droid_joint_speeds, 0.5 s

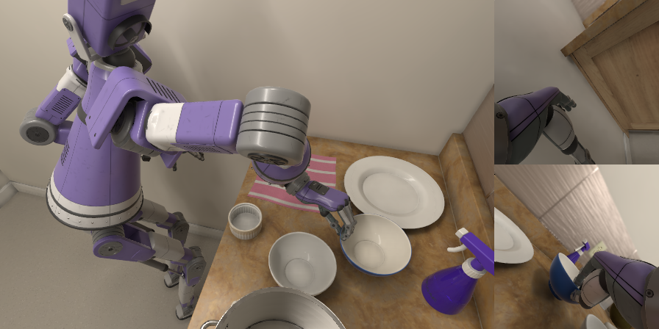R joints -22 127 0 130 -149 97 -39, 383 -492 995, 8 -59 -81, 46 -70 55, 0, tips 13 40 123, 20 53 125, 3 54 126, -12 58 120. L joints -38 9 -8 134 -4 -23 1, 199 134 768, 22 -4 -98, -95 20 -22, 96, tips 15 12 123, 21 -106 124, 4 -106 125, -13 -107 122. Torso joints 459. Camera 25 -707 1591, 32 62 -72, 87 -49 -3

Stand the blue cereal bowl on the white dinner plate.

[-0.24, 0.38, 0.62, 0.21, 0.35, 0.20, 0.06, 1.00, 0.000, 0.000, 0.000, 0.000, 0.000, 0.000, 0.000, 0.000, 0.000, 0.000, 0.000, 0.000, 0.00, 0.00, 0.00, 0.00, 0.00, 0.00, 0.00, 0.00, 0.000, 0.000, 0.000, 0.000, 0.000, 0.000, 0.000, 0.000, 0.000, 0.000, 0.000, 0.000, 0.000]
